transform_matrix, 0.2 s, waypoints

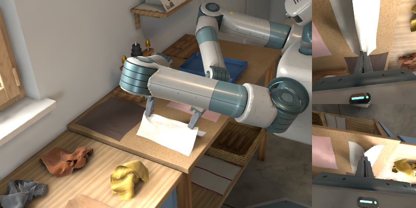R 422 144 84, 41 0 -91, 0 100 0, 2. L 625 144 82, 31 0 -95, 1 100 0, 2. Base. Camera -175 1237 990, 48 -69 -54, -84 -53 -7
right matrix: -0.914 0.002 0.406 0.422 0.001 1.000 -0.002 0.144 -0.406 -0.002 -0.914 0.084; gripper: 0.002
left matrix: -0.951 0.007 0.310 0.625 0.007 1.000 -0.001 0.144 -0.310 0.001 -0.951 0.082; gripper: 0.002
base: 0.000 0.000 0.000

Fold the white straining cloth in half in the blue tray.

right matrix: -0.911 0.007 0.413 0.422 0.005 1.000 -0.005 0.145 -0.413 -0.003 -0.911 0.120
left matrix: -0.953 -0.002 0.304 0.625 -0.002 1.000 0.002 0.144 -0.304 0.001 -0.953 0.118; gripper: 0.000
base: 0.000 -0.001 0.000
